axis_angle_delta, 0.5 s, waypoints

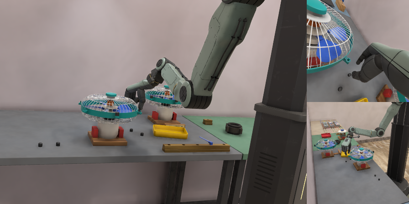R 664 -235 113, 5 1 -100, 98 21 5, 16, tips 20 31 148, 21 81 150, 8 52 88, -14 48 79. Base. Camera -369 885 466, 62 -76 -20, -75 -65 12

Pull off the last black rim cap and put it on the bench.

position: -5.8 10.0 12.1; rotation: -0.02 0.09 1.00 11.7; gripper: 1.7; thumb: 0.0 0.0 0.0; index: 0.0 -0.1 0.0; middle: 0.0 0.0 0.0; ring: 0.0 0.0 0.0
base: 0.0 0.0 0.0
